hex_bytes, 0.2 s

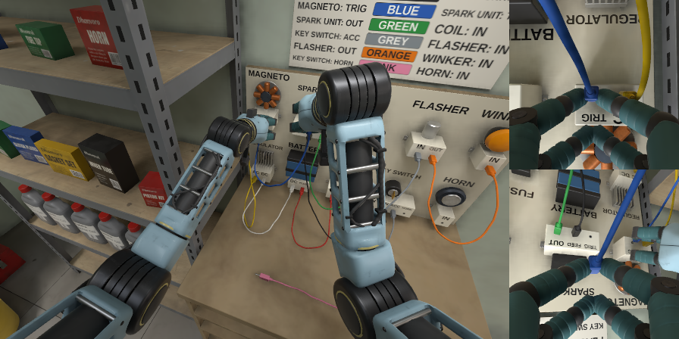R 119 262 460, 0 61 79, -100 0 0, 5, tips 19 -9 129, 19 12 130, -19 4 130, -19 -4 129. L 25 353 599, 34 38 86, -93 -1 37, 5, tips 19 8 130, 19 -13 131, -19 -5 130, -19 4 130. Base. Head 0 41. Camera 1460, 0 66 75, 100 0 0

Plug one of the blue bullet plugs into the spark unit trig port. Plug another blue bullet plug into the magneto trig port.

800800800800800800FFF8008008008008008008008008008008008007F380781B7E877D7F1FFF8007E37CA8008267A780081C7B28007E67B3800800800800800
